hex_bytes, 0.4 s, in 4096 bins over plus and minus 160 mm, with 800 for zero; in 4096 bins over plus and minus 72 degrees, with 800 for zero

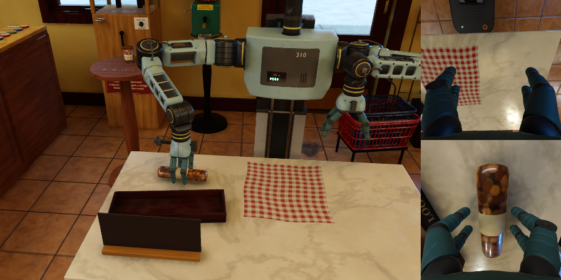R -96 728 1050, 0 100 1, 18 0 98, 67, tips 19 -42 131, 19 42 131, -19 43 131, -19 -42 131. L 434 587 1076, 0 100 0, 99 0 -14, 112, tips 19 66 131, 19 -66 131, -19 -66 131, -19 66 131. Base. Camera 1606, 0 50 87, 100 0 0

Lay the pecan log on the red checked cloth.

8068048048008008006A980080D8008008008018007F5800800802800800800800800800800000800800800800800800800800800800800800800800800
